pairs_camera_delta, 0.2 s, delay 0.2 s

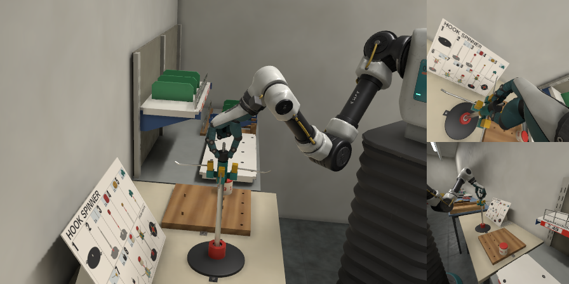R 27 28 1184, -5 94 35, -97 -13 21, 19, tips 16 29 124, 25 61 125, 7 65 125, -10 42 56, -22 42 51. Base. Camera 764, 6 -93 -35

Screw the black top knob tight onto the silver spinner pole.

position x=+1 y=-2 z=+2 rotation rx=-1.1 ry=+22.0 rz=+8.2 grip=-15 thumb thumb_x=+2 thumb_y=+30 thumb_z=-12 index index_x=-4 index_y=-16 index_z=-6 middle middle_x=-2 middle_y=-18 middle_z=-8 ring ring_x=-1 ring_y=+0 ring_z=-1 little little_x=+0 little_y=+0 little_z=+0 | base forward=+0 left=+0 turn_left=+0.0
